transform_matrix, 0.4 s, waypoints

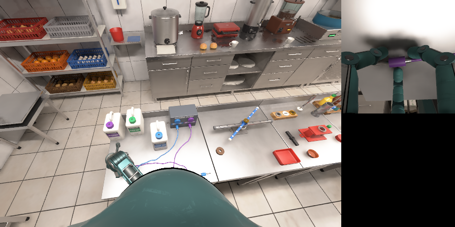R 312 300 15, 0 0 -100, -41 -91 0, 39, tips 0 -28 152, 23 13 152, -25 14 152. Base. Camera 104 2 829, 61 1 -79, 2 -100 0
matrix: 0.912 -0.409 -0.001 0.312 -0.409 -0.912 0.001 0.300 -0.001 -0.001 -1.000 0.015; gripper: 0.039; thumb: 0.000 -0.028 0.152; index: 0.023 0.013 0.152; middle: -0.025 0.014 0.152
base: 0.000 0.000 0.000

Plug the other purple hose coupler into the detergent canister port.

matrix: 0.923 -0.385 -0.003 0.312 -0.385 -0.922 0.043 0.299 -0.020 -0.039 -0.999 0.037; gripper: 0.029; thumb: 0.000 -0.022 0.150; index: 0.016 0.009 0.149; middle: -0.018 0.010 0.149
